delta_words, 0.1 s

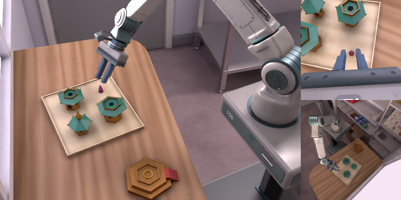R -181 915 1038, -44 81 -40, -67 0 74, 24. Camera 1805, 0 70 71, 100 1 0

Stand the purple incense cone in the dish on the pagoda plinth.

R left 6 down 27 near 5 tipaway 0
